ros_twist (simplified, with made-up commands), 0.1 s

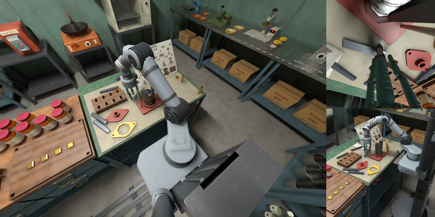R 611 3 62, 1 -1 -100, -99 14 -1, 49. Base. Camera -1 130 746, 46 -31 -83, -56 -83 0

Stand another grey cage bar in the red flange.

twist: {linear: {x: -0.031, y: 0.043, z: -0.009}, angular: {x: 0.00, y: 0.00, z: 0.00}}
gripper: {position: 0.049}
cmd_vel: {linear: {x: 0.000, y: 0.000}, angular: {z: 0.00}}
